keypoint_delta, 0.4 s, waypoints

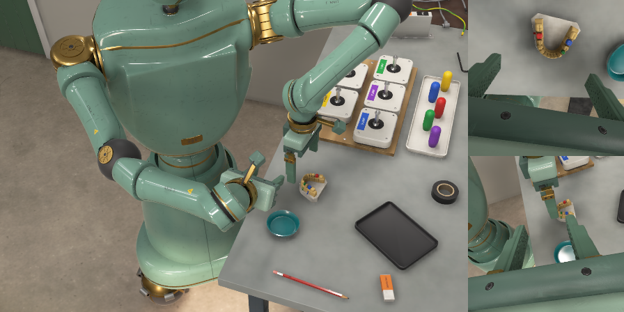R 22 959 863, 41 48 77, 88 0 -47, 50. L 113 1074 1010, 3 100 -2, -51 -1 -86, 110. Camera 1157, -4 72 69, 100 5 0

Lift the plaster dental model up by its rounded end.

L506552491524500539476499463
